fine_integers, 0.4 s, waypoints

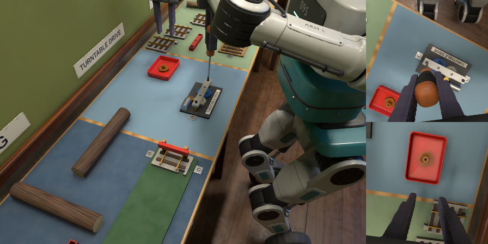R 499 -320 930, 0 0 -100, 92 -39 0, 40. L 350 -126 991, 0 0 -100, -20 98 0, 29. Base. Camera 450 640 1455, -1 -68 -73, -100 3 -2
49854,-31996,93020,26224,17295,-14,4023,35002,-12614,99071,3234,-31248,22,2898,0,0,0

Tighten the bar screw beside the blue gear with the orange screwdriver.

49885,-32004,92977,26229,17298,-23,4023,35128,-12520,98665,-9378,-29983,2,6,13,15,6
